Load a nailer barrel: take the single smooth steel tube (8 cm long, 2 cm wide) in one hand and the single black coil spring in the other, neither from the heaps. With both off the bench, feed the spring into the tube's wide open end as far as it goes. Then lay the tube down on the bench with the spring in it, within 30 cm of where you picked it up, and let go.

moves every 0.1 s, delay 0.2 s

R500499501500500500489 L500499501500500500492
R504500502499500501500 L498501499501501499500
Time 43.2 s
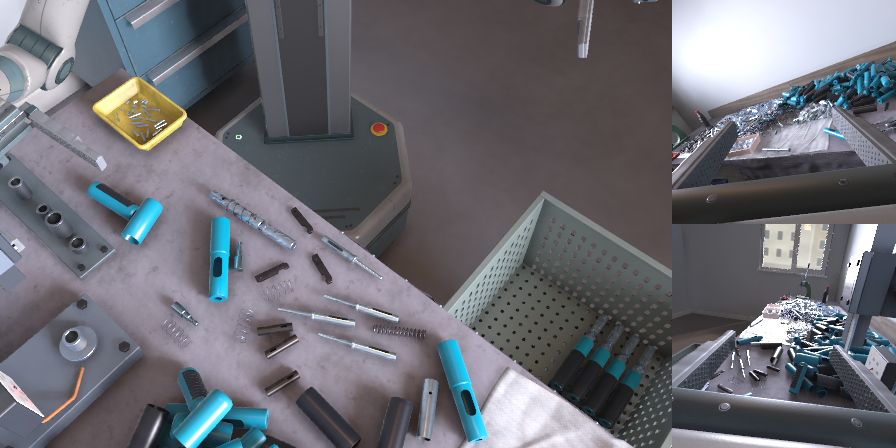C558 R414654353583507444444505417128e362695462 L593633395473507404408529528128e604693514

R509500502498499503482 L495504496502503498491
R522501504496498507500 L488511488504506496500
R536502505494496512490 L480518480507510493492
R550505506492495516500 L473525472510514491500
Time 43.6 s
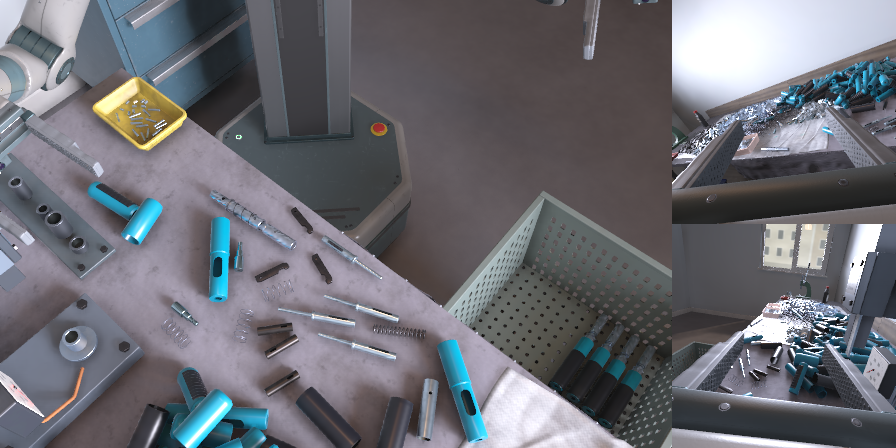C558 R416654353583508445444503417106e363695462 L593634394472508404409530529111e605693514

R559507505491494520489e508497479 L467530466513516489491
R564509502490494522500 L465534464514518488500
R565510498489494523489 L464535463514518487492
R564512493489493523500 L464536463515519486500
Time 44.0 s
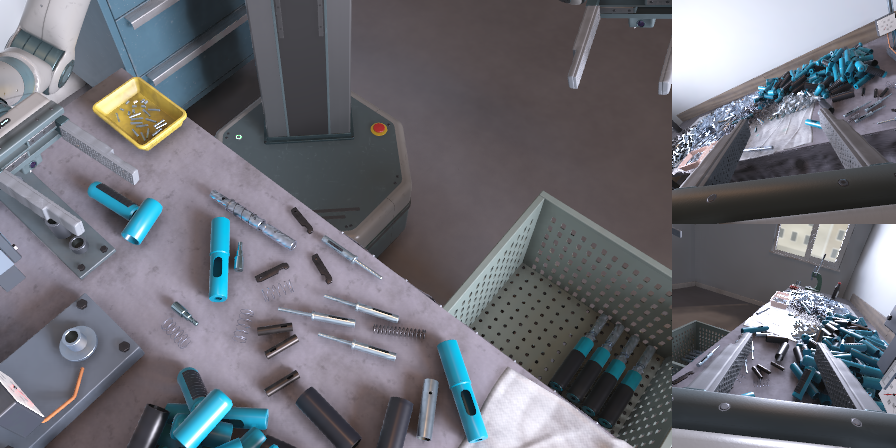C558 R431656355583517448449487415085e364694458 L584642385460521411417534545094e612688508

R562513489489493523489 L464535463515519486491
R561515484489493523500e528490455 L465535464515519486500e518467437
R560516481489493523489 L466535464514519486492e507473432
R559517478488493523500 L466535465514519487500e497479427
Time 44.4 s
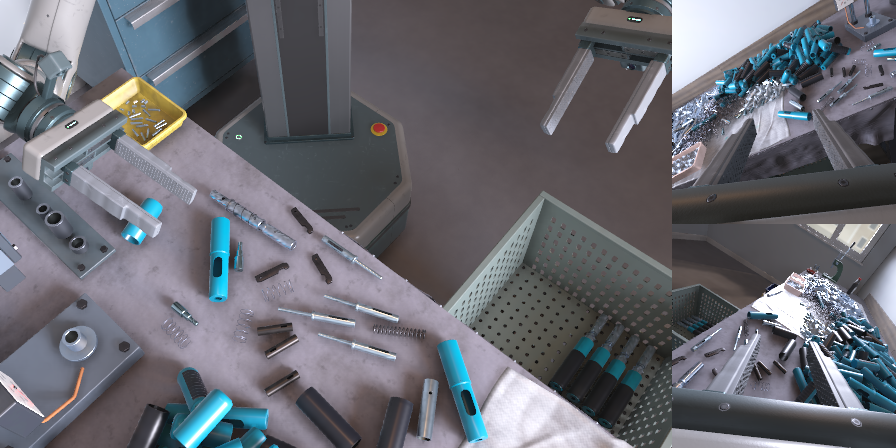C558 R451660352581532451461466414063e368692447 L573653373448540425433536565077e622676493

R559518476488493523489 L465534464514519487492e488482423
R558518474488494523500 L465533464515519486500e480484421
R557519472489494523489 L465533464514520486491
R556519470489494523500 L466533465514520486500
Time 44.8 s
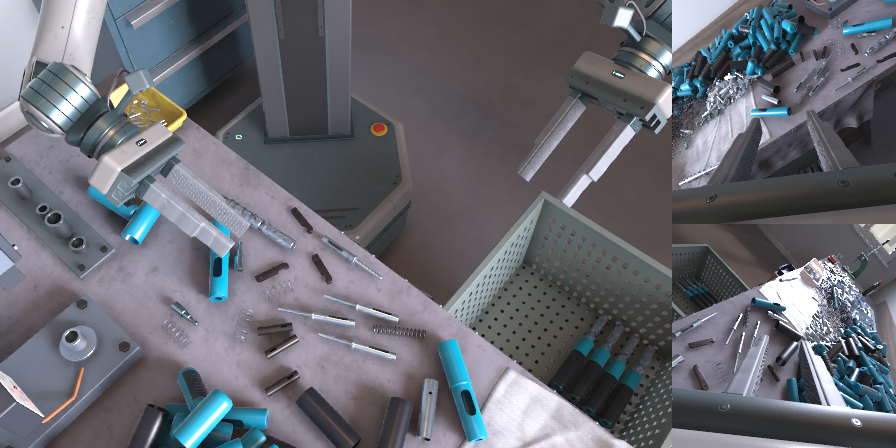C558 R469666345575545452478448418041e379689433 L563664362441558444453532582061e623669473

R555519469489493523500 L466533465514519486492
R553519469489494522500 L467532465514519486500
R549518469490494521500 L467531465514519486491
R541515474491495518500 L468531465514519486500
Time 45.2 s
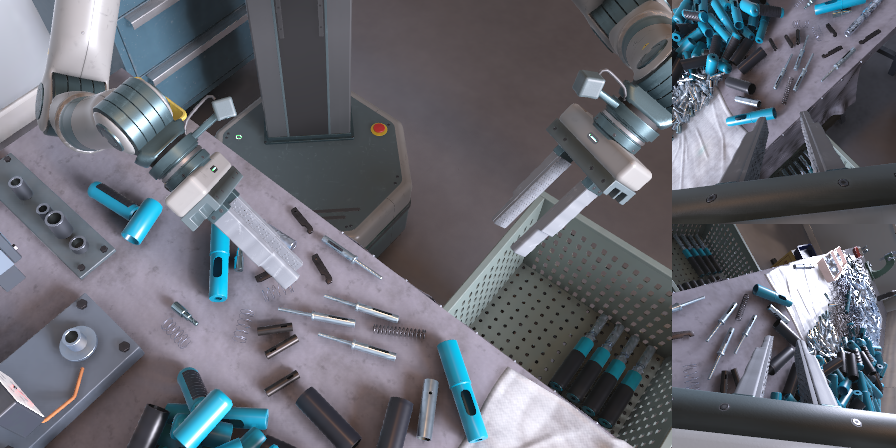C558 R485671337567555451495437423030e392683420 L554674352440572464473525593044e614665449

R530511480493496514500 L467532465514519486500
R518506488e522492489 L467535468513517487500
L466539473511515489500
L471538481508511491500
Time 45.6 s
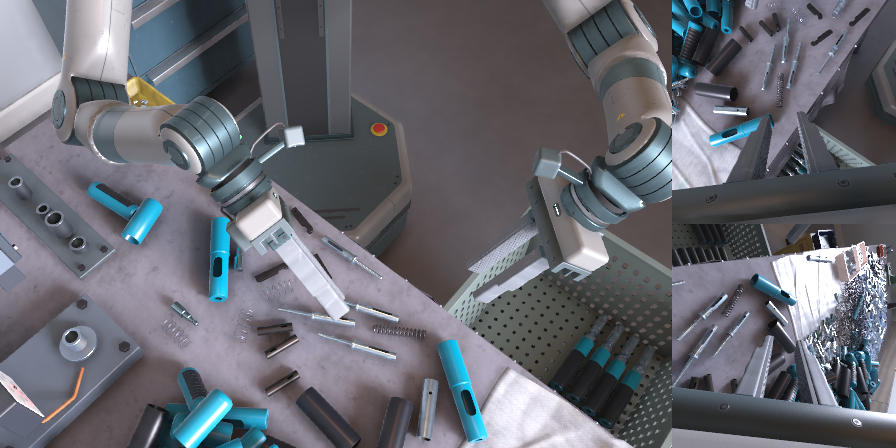C558 R500677327557563448515430430030e404676411 L543686339448585491499510600035e599657426

L478532490
R500499501 L487522496
L493512500
hold
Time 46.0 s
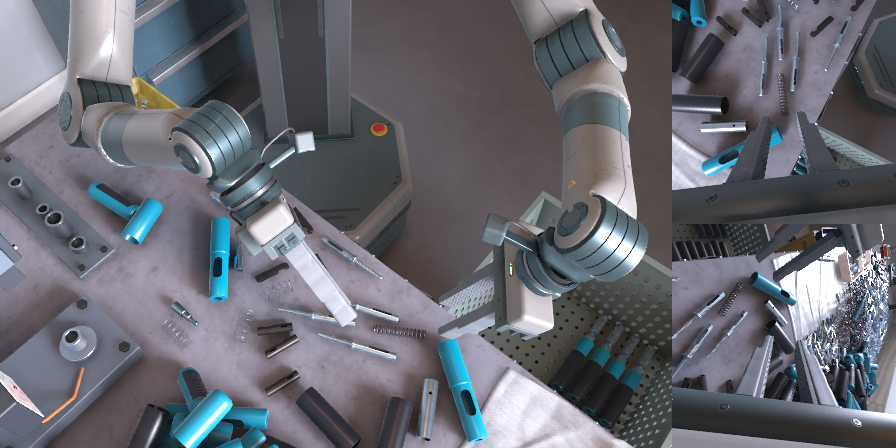C558 R501677326556564448517429431030e407676410 L535697333455589505511500599035e583651412

hold
hold
hold
hold
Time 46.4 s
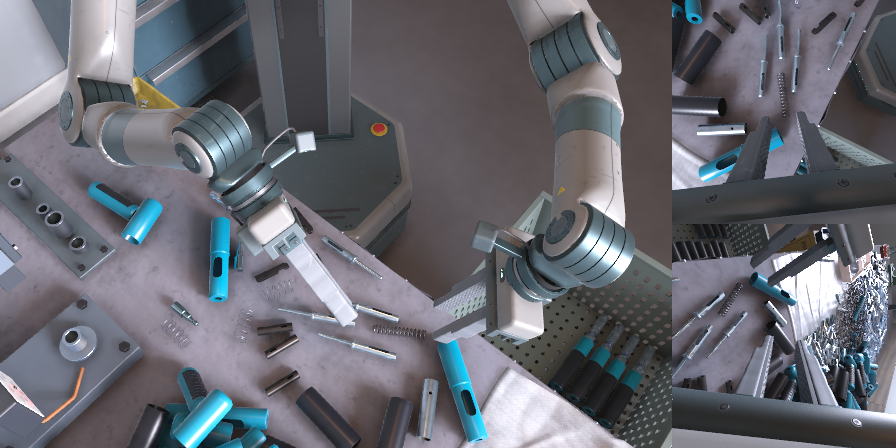C558 R501677326557564448516429431030e407676410 L533699332455589505511500599035e581652412

hold
hold
R499498502 L499497502
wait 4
L497504502500500500492
L495510503
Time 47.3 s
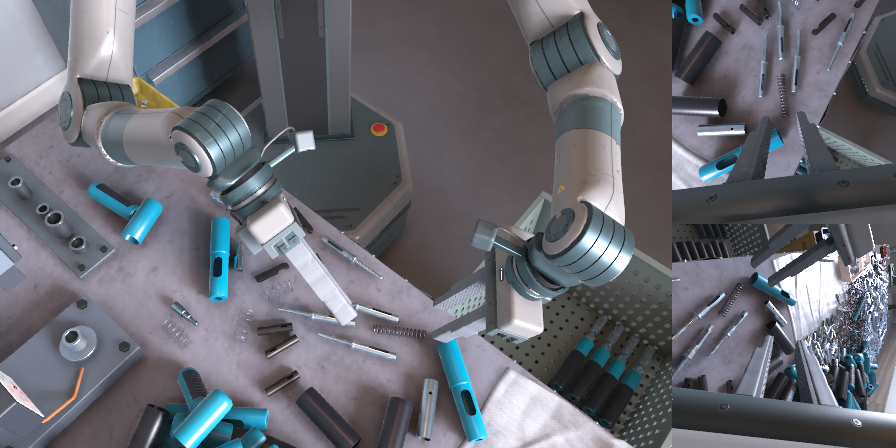C558 R501677327557564448516429431030e407676410 L533699333455589505511500599035e581652412

L491520504500501500500
L488526504
L487527503
L488525503
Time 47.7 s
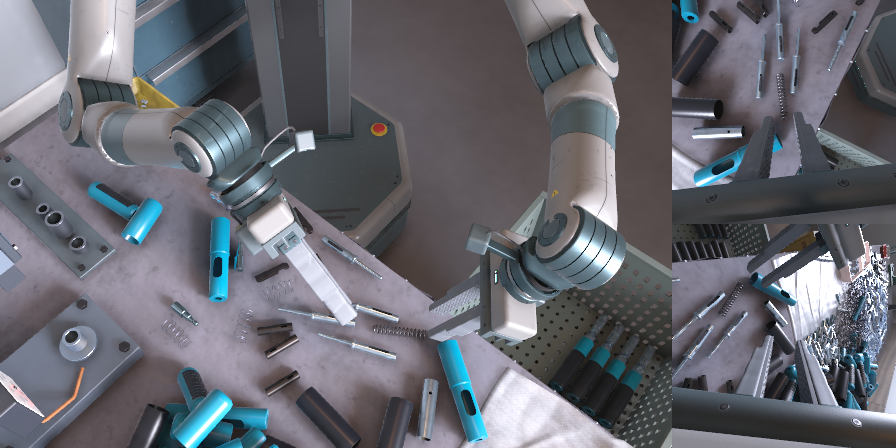C558 R501677327557564448516429431030e407676410 L532703333455589505512500599027e581653412

L489521503e487511500
L491517503
L493510502
hold
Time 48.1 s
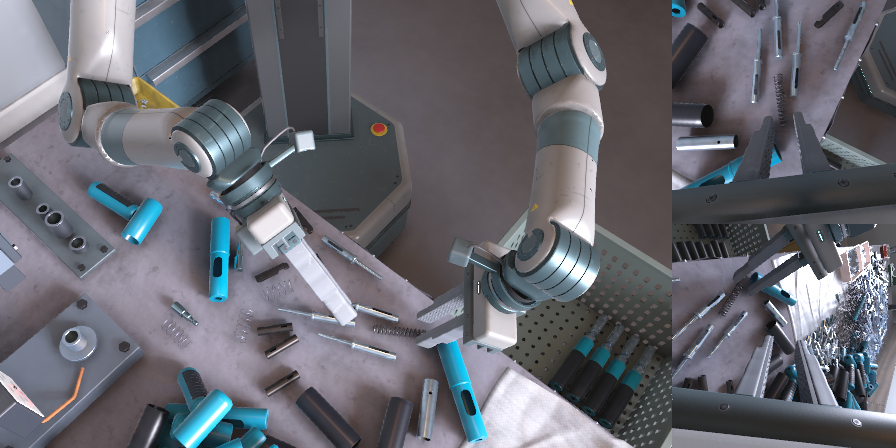C558 R501677327557564448516429431030e407676410 L528711334455589505512500599027e578657413

hold
hold
L500499501500500500481
hold
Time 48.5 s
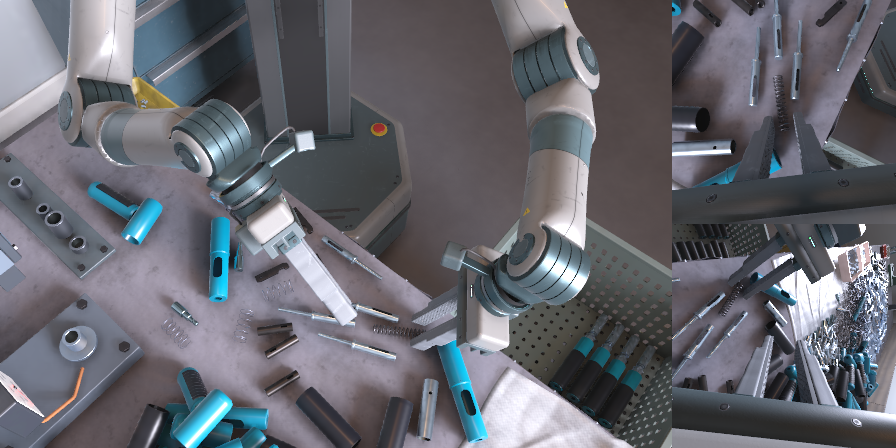C558 R501677327557564448516429431030e407676410 L527713334455589505512500599027e577659413

hold
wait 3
L499492501500500500504
L499484501
L498468497500497500500
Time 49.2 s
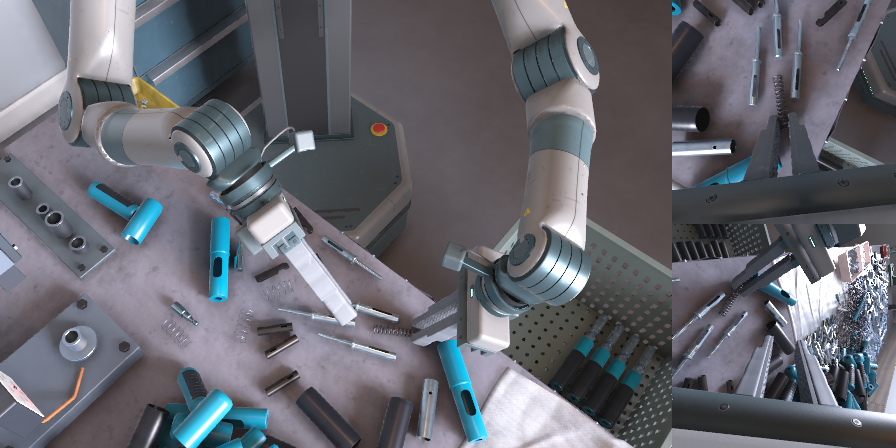C558 R501677327557564448516429431030e407676410 L527713334455589505512500599013e577659413

L497456493500493500500
L494450484500486500500
R500499501 L492452477500481500500
R503502498 L490458473500478500500
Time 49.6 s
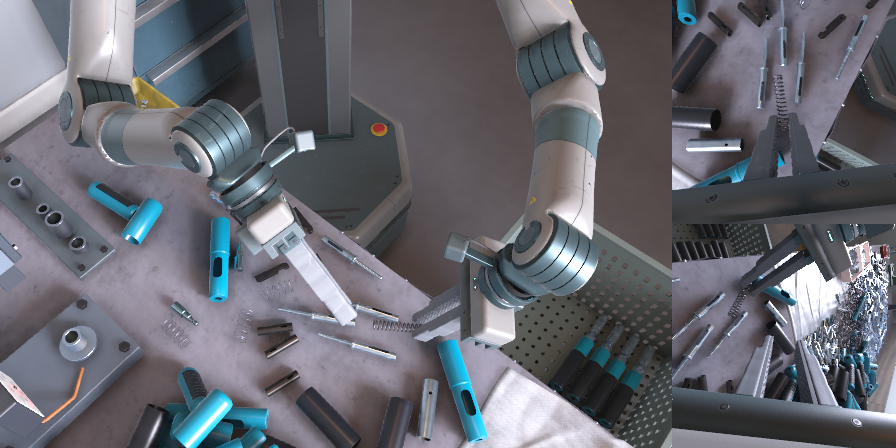C558 R501677327557564448516429431030e407676410 L527704332455589504508500600013e578656412

R506506495 L490464473500478500500
R509510492 L492473478500481500500
R510511491 L495481484499486500500
R508508494 L497489492
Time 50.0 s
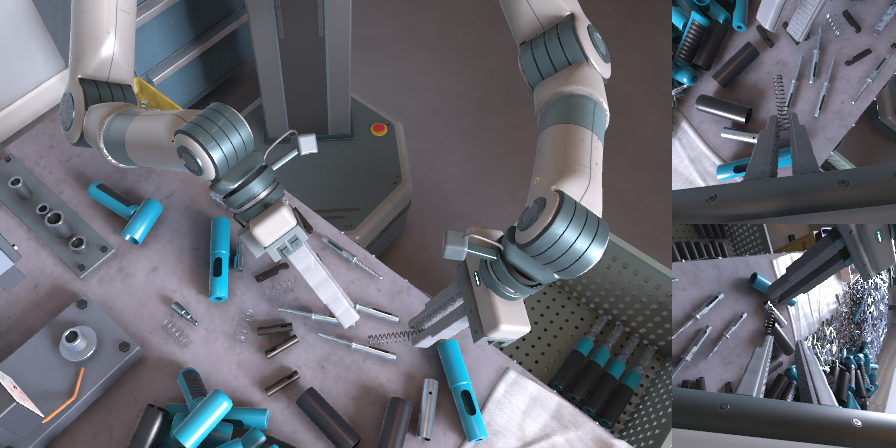C558 R502678326557564448516429431030e407676410 L524691324456589494486500599013e577650409

R504504497
hold
hold
hold
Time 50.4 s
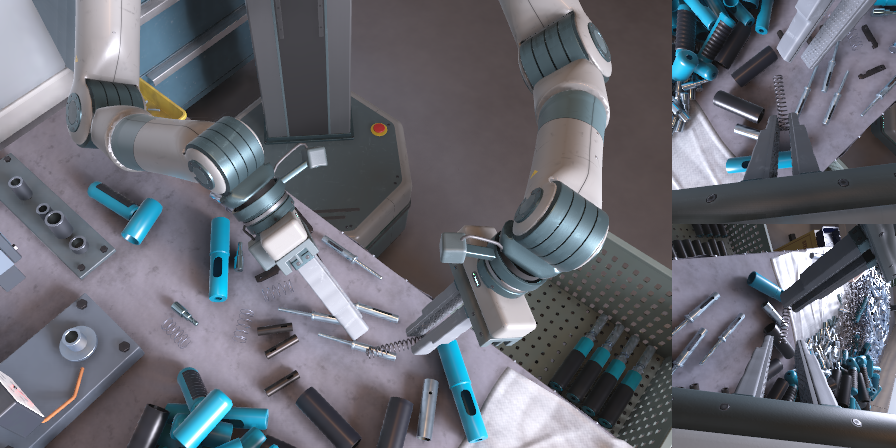C558 R505681323557564448517429431030e410676409 L523688321456589489477500597013e576648408

hold
R503502498
R507506495
R513512490500500501500
R516515488
R515516487
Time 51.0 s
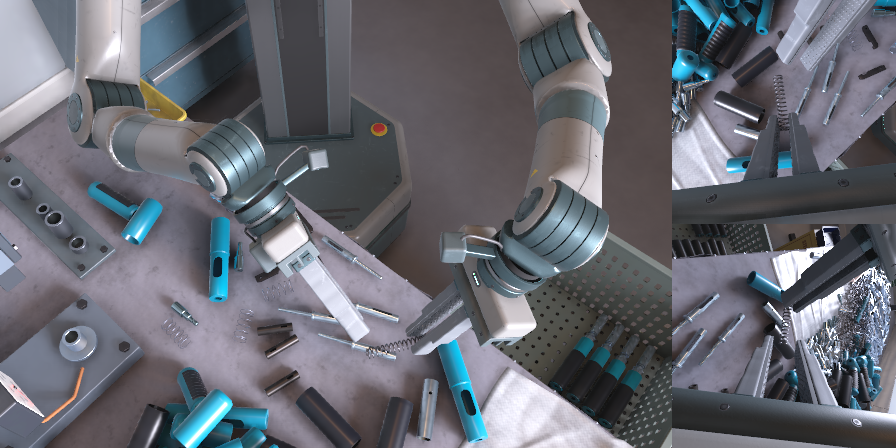C558 R505682323557564448516429431030e410676409 L523688321456589489477500597013e576648408

R513513490
R508509494499500500500
hold
hold
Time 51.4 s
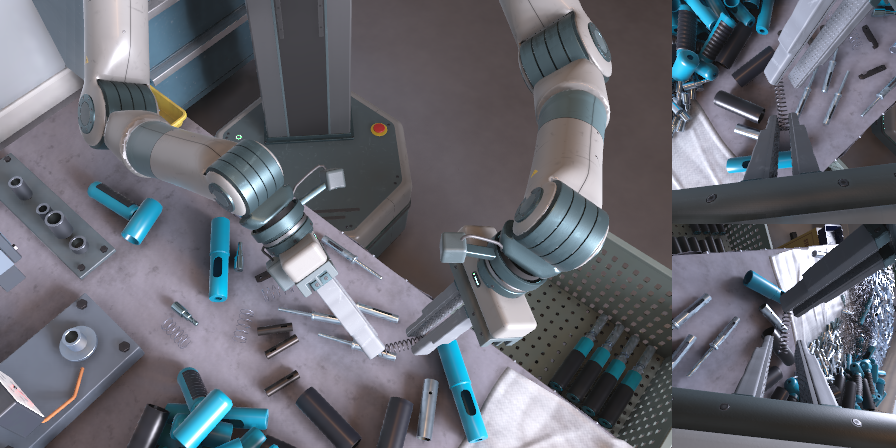C558 R510687319556565448517430431030e415675408 L523688321456589489477500597013e576648408

hold
hold
R499499501500500500478
hold
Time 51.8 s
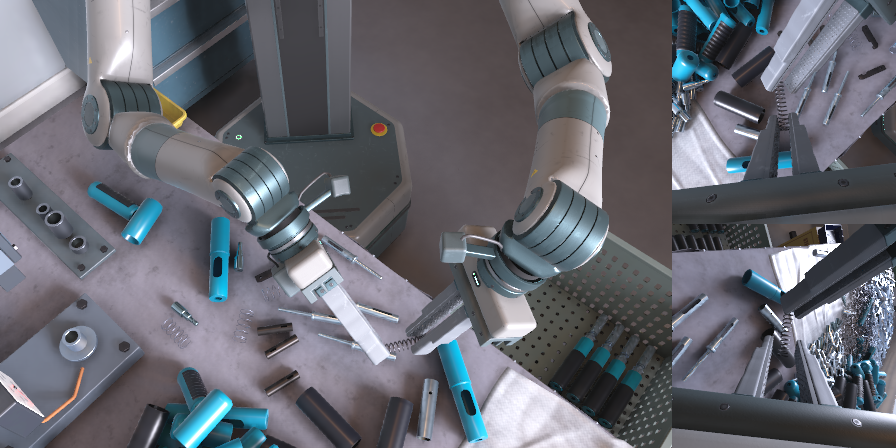C558 R511688318556564448517429431030e416675408 L523688321456589489477500597013e576648408

hold
R499498501
hold
R499498501500500500504
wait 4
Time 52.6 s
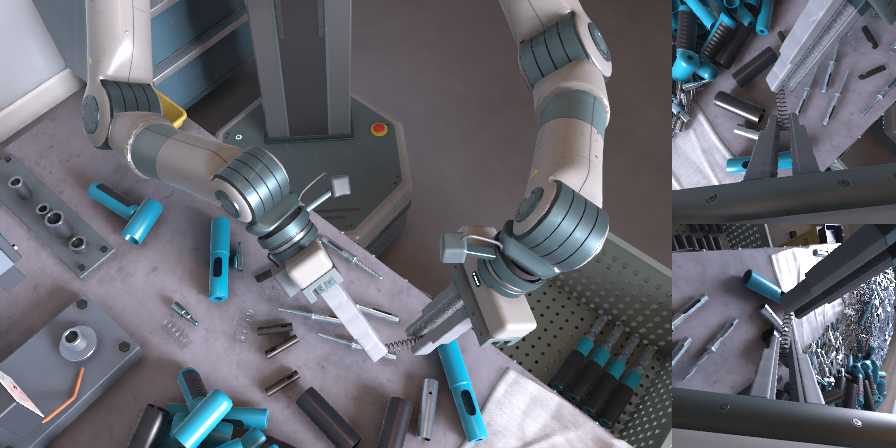C558 R511688318556564448517429431013e416675408 L523688321456589489477500597013e576648408

L499499501500500500517
Le494501498
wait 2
R496499500 L502497502
R491499499501501500500 L506494503
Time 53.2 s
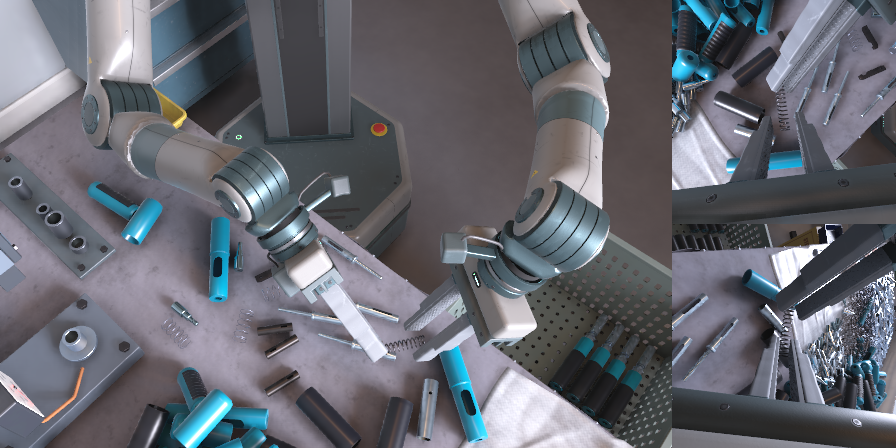C558 R511688318556564448517429431013e416675408 L523688321456589489477500597030e575649408

R486499500504504500500 L511491504500497499500
R486500503508508501500 L514490504500492500500
R488501506512513502500 L513492503500486500500
R492502509516516503500 L510497502500480500500
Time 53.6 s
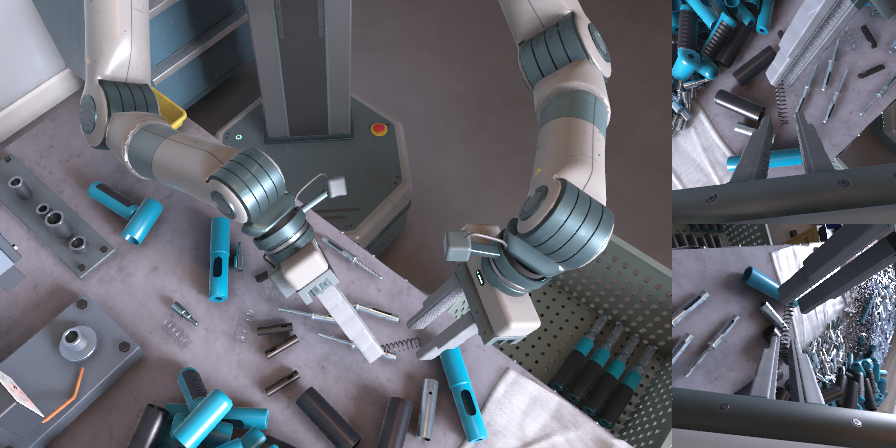C558 R509688318555565448517430430013e415675408 L525687321456589489476500597030e576649408

R494502510518518502500e524492494 L506501500500477500500
R495501511519519501500 L503503499499475500500
R494501512519519500500 L502504499499475501500
R495501512519519499500e517486490 L502504500499475501500
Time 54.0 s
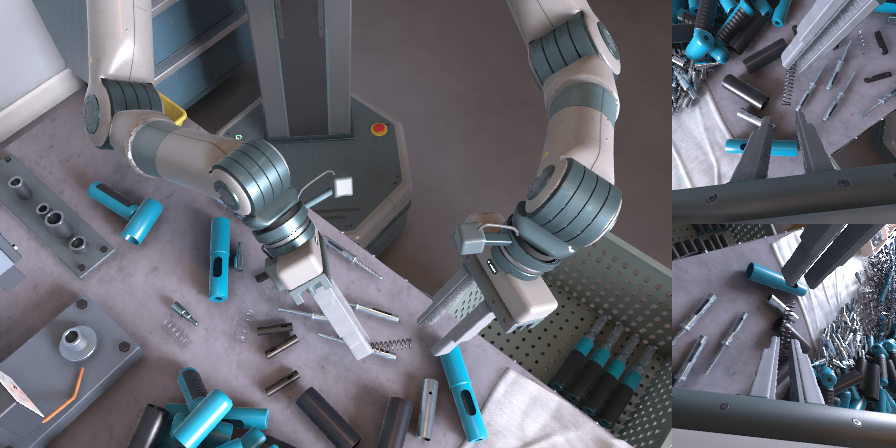C558 R507689319547573451507441419013e418673407 L528686322459589482460500591030e581651411

R495501512519519499500e511483489 L502504499499475501500
R496500512519519497500 L502505499500475500500
R496500512519519496500e509485491 L502505499500475500503e495515506
R496500513519520495500e505485491 L502505500500475500500e493515506
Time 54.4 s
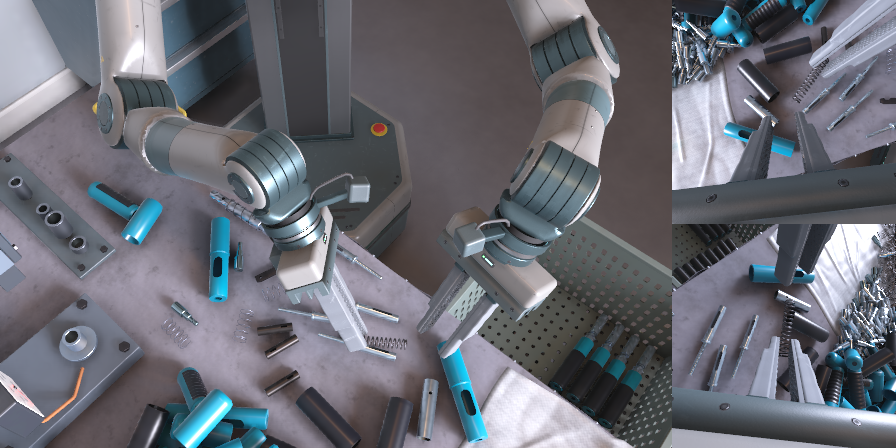C558 R505690323538583458489459409013e424670405 L529687321465589471437500578030e583657415

R496500513518520494500 L502504500499475500503
R497500513518519494500 L502504500499475500500
R497499513518519493500e505494497 L502504500499475500504
R499498512517519492500e500493496 L502505500499475500500
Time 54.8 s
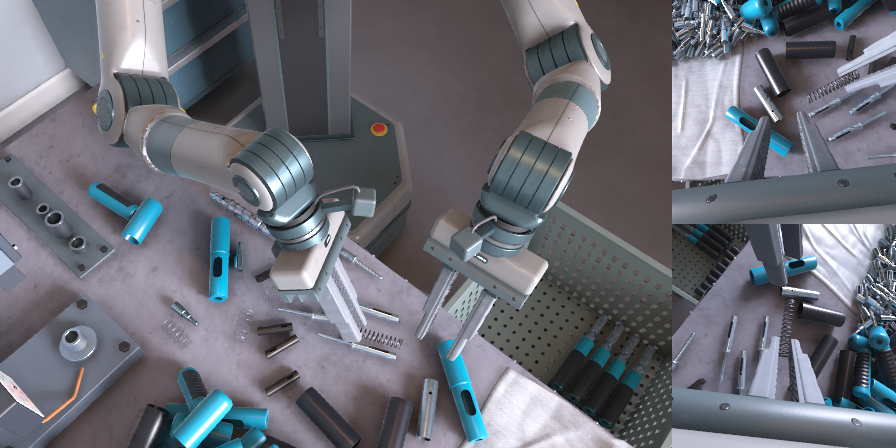C558 R504690326534588468468479408013e426666402 L530689321473589462419500558036e582661417

R499498512516519491500e498496498 L502511498500476500500
R499499511515518490500 L501519493500479500500
R499499510513515491500 L500523490500484500500
R499500508510511493500 L498523490499490500500
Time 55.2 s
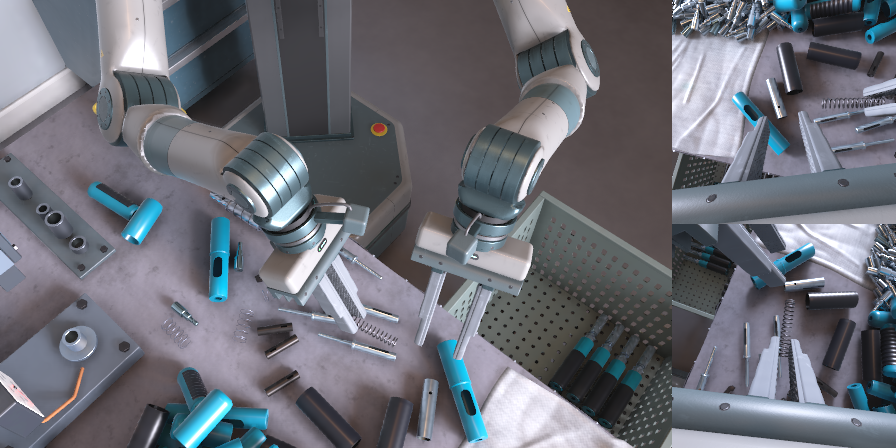C558 R504690329535591476451496413013e427664401 L531691320483588457407500538040e580665418

R499499505506507495500 L499517492
L499510496
R499498502501502499500
L499500500500500500500
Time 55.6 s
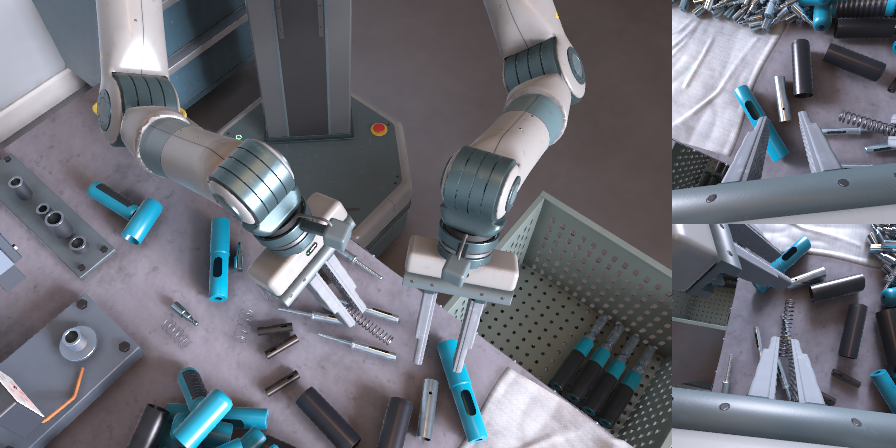C558 R504690332540590483438513423013e426666402 L531698317490588454402500521040e576667419

hold
hold
R500499501
L499501500500500500492
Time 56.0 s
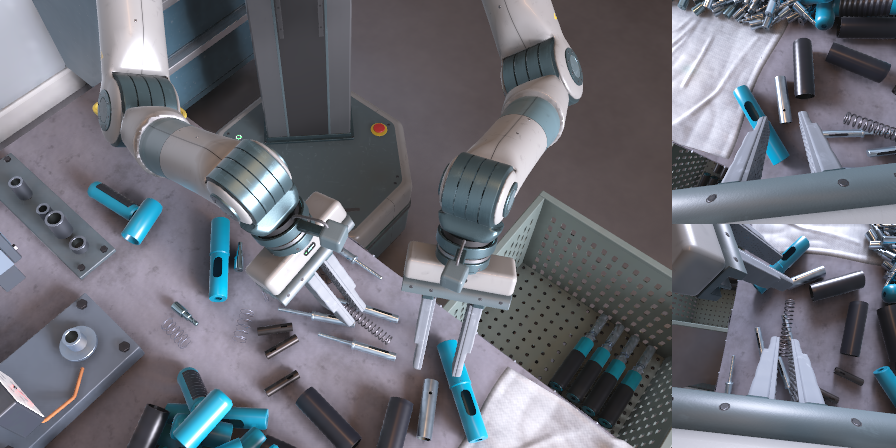C558 R503690332541590483437515424013e426666402 L531699316490588454402500520040e575668419

L498506497
L497514493
L496522488
L496525486
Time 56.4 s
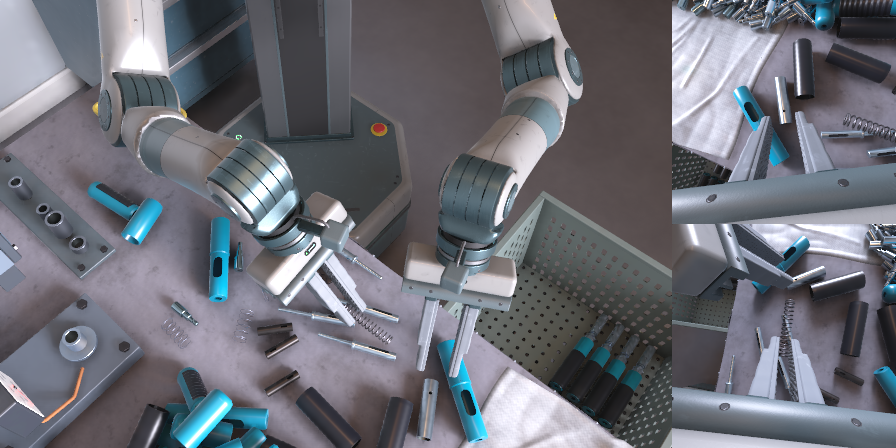C558 R504690332541590483437515424013e426666402 L531700316490588454402500520032e575668418

L496525486
L497521489
L497518491
L498513494
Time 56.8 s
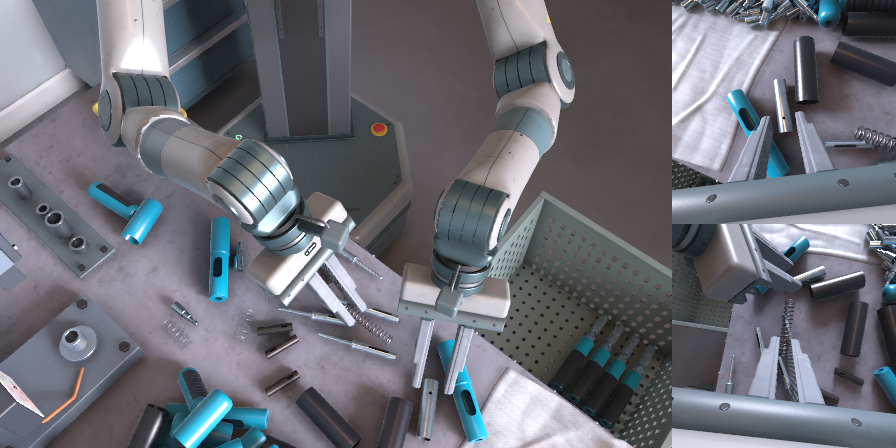C558 R504690332541590483437515424013e426666402 L530707312490588454402500520032e572668418

hold
hold
hold
hold
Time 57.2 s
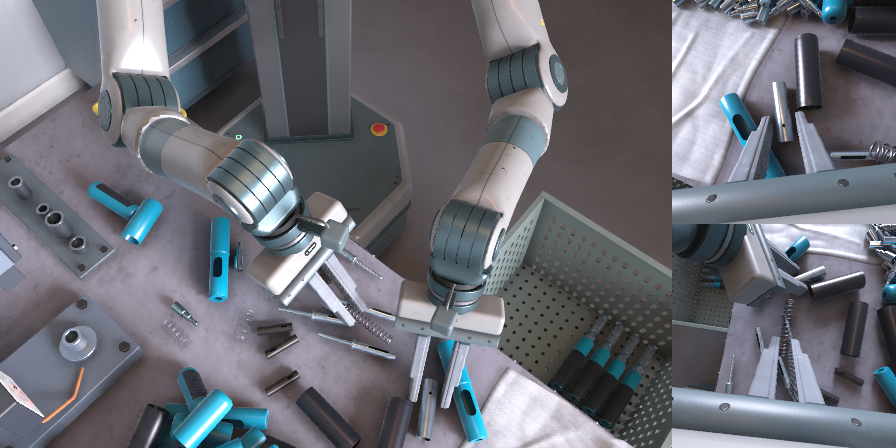C558 R504690332541590483437515424013e426666402 L529712309490588454402500521032e569669417

L500499501500500500481
hold
hold
hold
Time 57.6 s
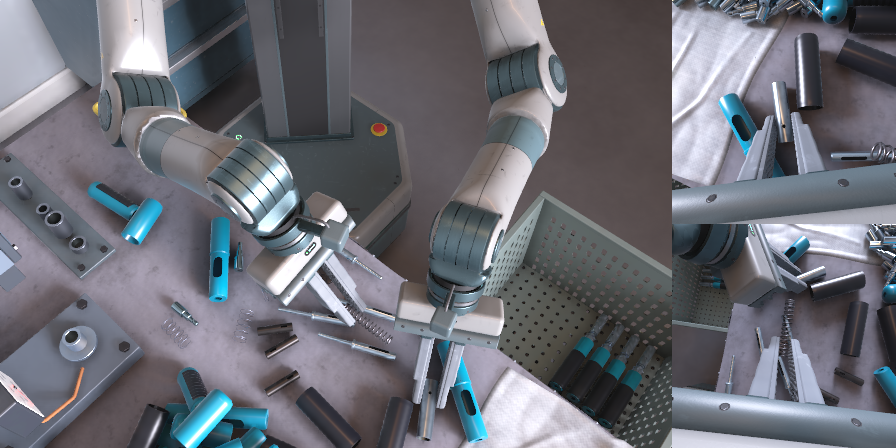C558 R504690332541590483437515424013e426666402 L529712309490588454402500521021e569669417

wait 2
R499499502501501499500 L499493501
R499499503502503498500 L499485501500499500500
R499498506505507495500 L496471501500498502500e497493493
R500498508507510493500 L493460502501496505500e496491492
R500498510509513491500 L487460504501492511500e494494493
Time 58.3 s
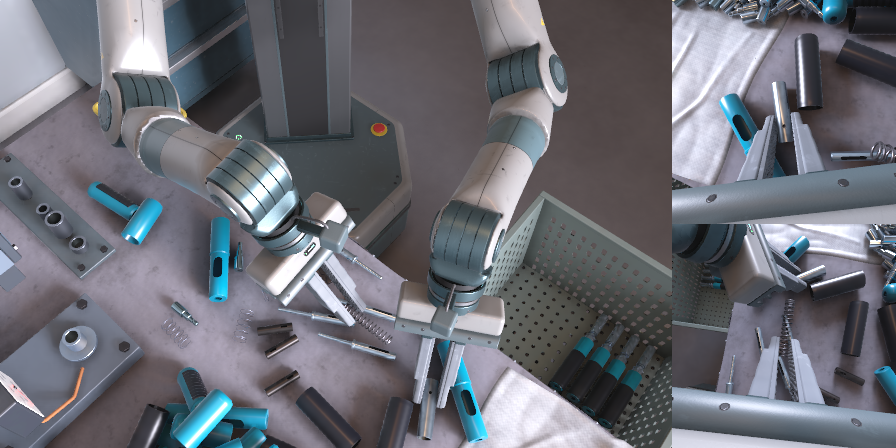C558 R504690332541590484437515424013e426666402 L529712309490588454402500520021e570668417

R500497510510515489500 L482467505502489515500
R500497510511517487500 L479475506502487518500
R500497510511517486500 L478481505502486520500
R500497510510518486500 L478483505501485521500
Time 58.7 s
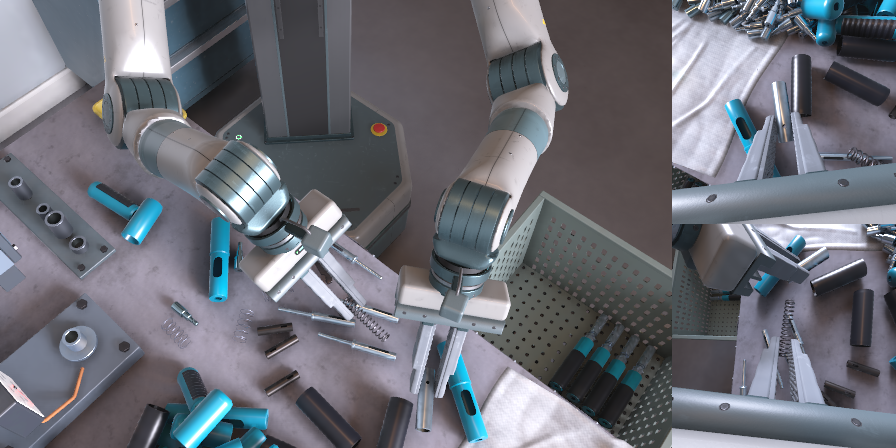C558 R504690334546588485430525433013e426670405 L527702310487588454401493515021e569667415

R500497510509517486500 L478484505500485521500
R500497510509517485500e502526522 L477483505499485521500
R500496509508517484500 L477483505498485520500
R500497509507518484500 L479483504498486519500
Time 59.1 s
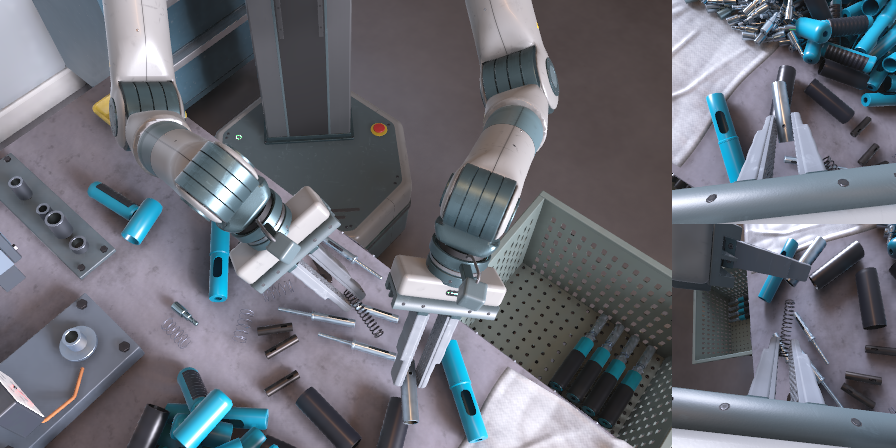C558 R504689337557581486424544452013e426676410 L520695311474584453405470498021e567670417

R500497508506518484500 L481485503497487517500
R501497504506517485500 L485487503497490514500
R501497499505514486500 L489491502498493510500
R502497492503510490500 L494494501499496506500
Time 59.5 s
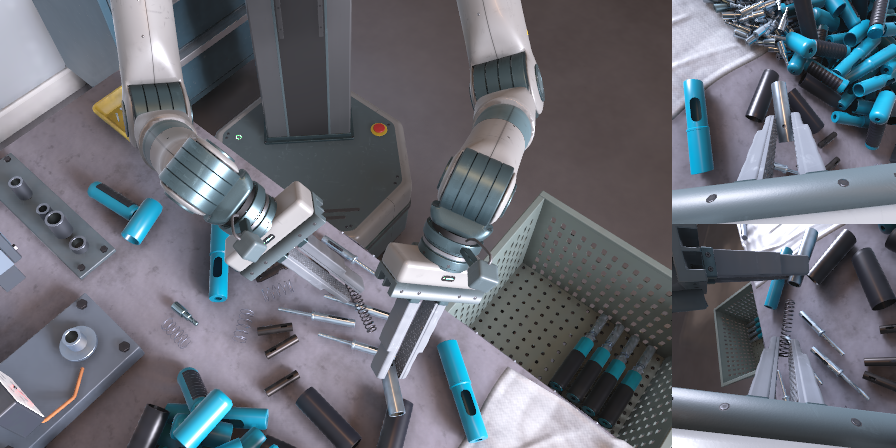C558 R504688340566572480426560471013e426685417 L513690312465577446414451485021e564676420

R503498489
R502499490
hold
L499498501499500500500
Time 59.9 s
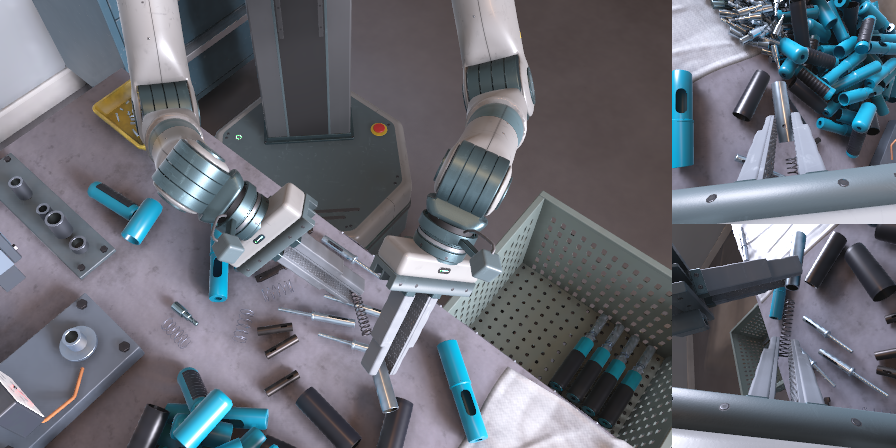C558 R505688338572565475431570483013e428689422 L511688312462573443420443481021e562678422

hold
hold
hold
R501499499 L500499501
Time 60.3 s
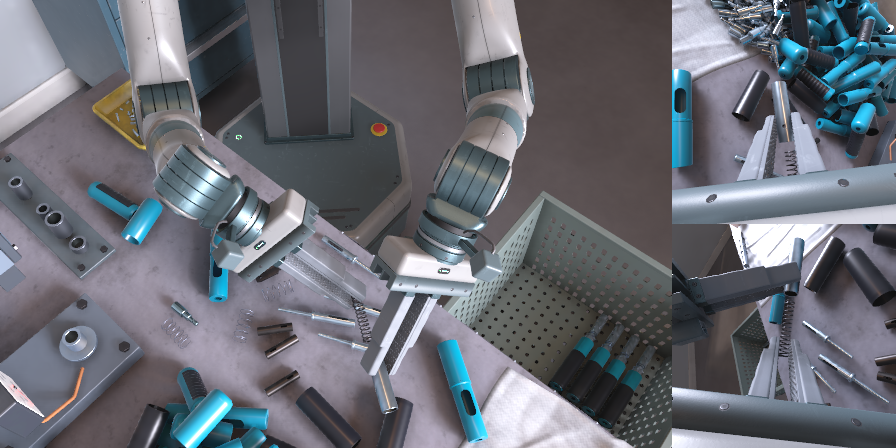C558 R505688337572564474431571483013e428689421 L510688312462573443420443481021e562679422

R502499496501499500500
R503499493
R503499490
R503499487
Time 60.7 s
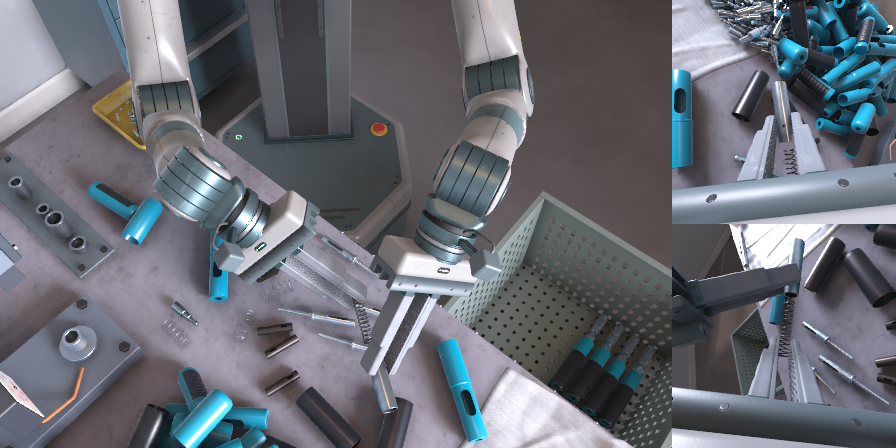C558 R505688336572564475431571483013e428688421 L511688312462572442420443481021e562679422

R503499484
R505499478e509484486
R506499473e511480483
R506499474
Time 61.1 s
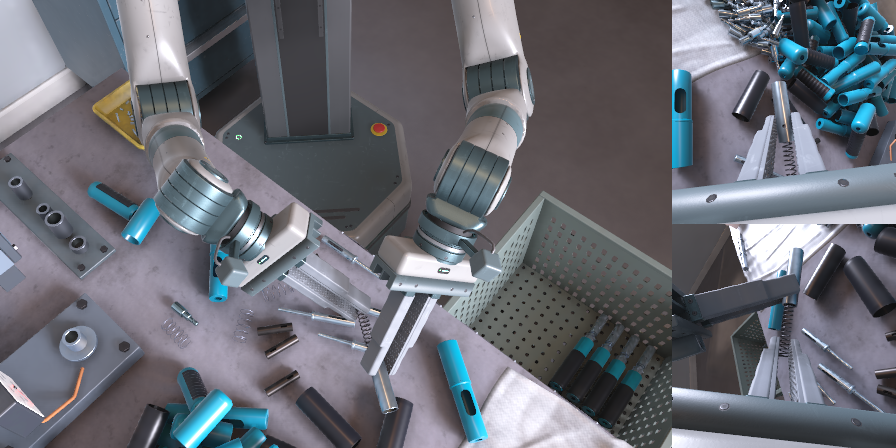C558 R506688332572565476431571483013e429685418 L511688312462572442420443481021e562679422

R505499478
R503498486
R501498493500500500510
R500498498500500500508
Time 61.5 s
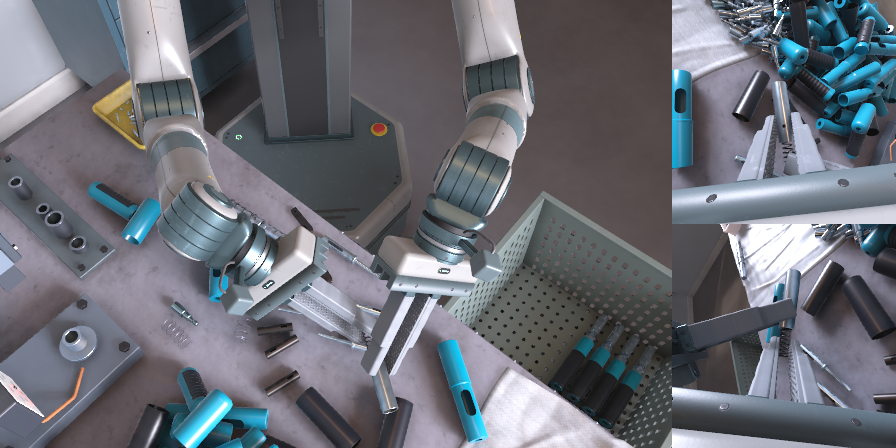C558 R509688324572565476431571483013e432680413 L511689312462572443420443481021e562679422

hold
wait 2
R499499504
R498500508
R497501515
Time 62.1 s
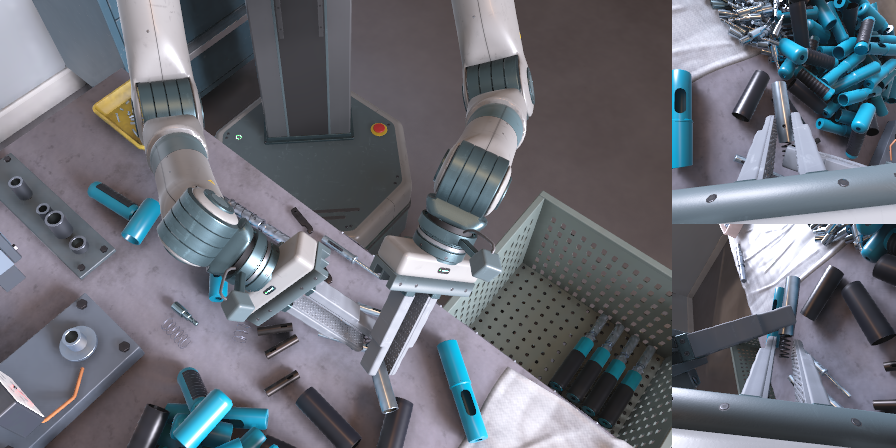C558 R509688322572565476431571483021e432678412 L511688312462572443420443481021e562679422

R496501520
R496501520
R496500517
hold
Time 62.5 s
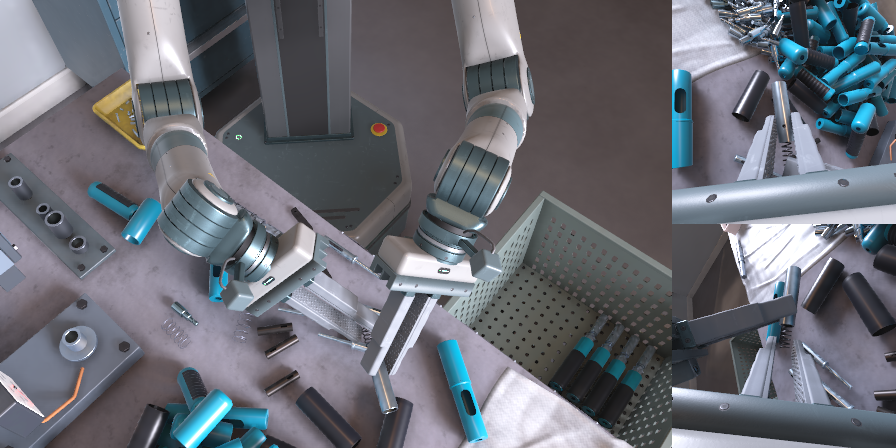C558 R508688326572565475431571483021e432681414 L511688312462572443420443481021e562679422

hold
hold
hold
R500499502500500500488
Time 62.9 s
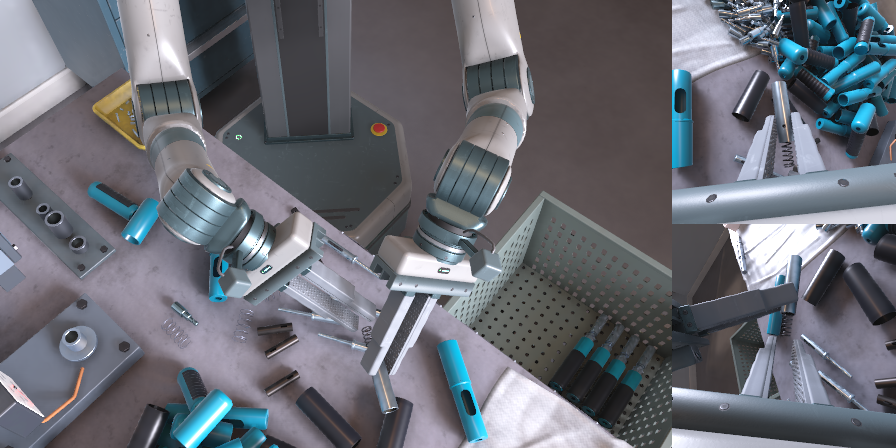C558 R507689330572565476431571483021e430684417 L511688312462572443420443481021e562679422

hold
hold
hold
R500498499
R500498496
